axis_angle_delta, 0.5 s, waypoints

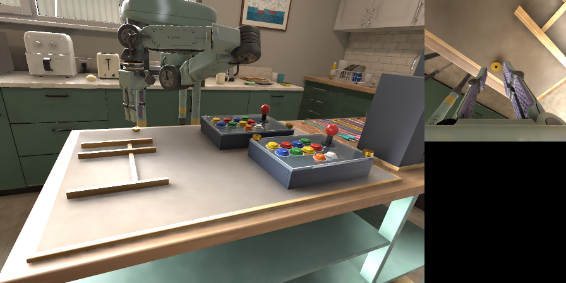R 423 -188 73, 0 1 -100, 60 -80 -1, 33. Base. Camera 1232 -251 305, -85 38 -38, 38 92 8

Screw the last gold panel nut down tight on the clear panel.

position: 0.1 -0.3 0.0; rotation: -1.00 0.03 -0.01 0.6
base: 0.0 0.0 0.0
